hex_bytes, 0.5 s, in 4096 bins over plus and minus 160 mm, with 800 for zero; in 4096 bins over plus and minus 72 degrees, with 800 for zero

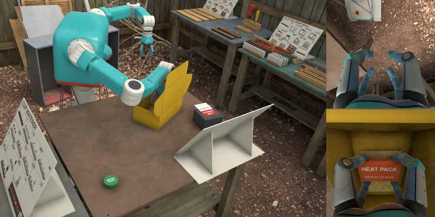R 81 893 1401, 0 100 1, 25 1 -97, 79, tips 0 -47 123, 46 0 123, 0 45 123, -44 0 123. L -37 795 1839, 0 100 -1, -76 1 65, 47, tips 0 30 124, 30 0 123, 0 -30 123, -31 0 123. Base. Camera 1706, 5 55 83, 100 -9 0

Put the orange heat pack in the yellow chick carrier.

7FA80492A80080080054880074C80F9118008247E69118286FD8008258008008008008008009FE800800800800800800800800800800800800800800800
